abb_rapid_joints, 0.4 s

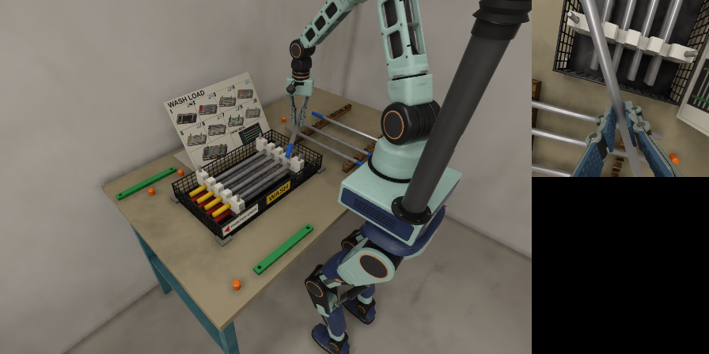R joints 25 28 17 112 -12 42 57, 471 -94 159, 0 -1 -100, 85 53 0, 16. Torso joints 398. Base. Camera -180 715 752, 55 -52 -65, -70 -71 -1
MoveAbsJ [25.4,27.7,16.5,111.7,-12.0,42.1,56.6], vmax, fine, tool0;
g_MoveTo 16.3;
Set_torso [398.4];
Set_base [0.0,0.0,0.0];

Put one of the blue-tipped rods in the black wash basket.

MoveAbsJ [11.0,28.6,14.5,109.5,-9.7,43.0,78.0], vmax, fine, tool0;
g_MoveTo 0.0;
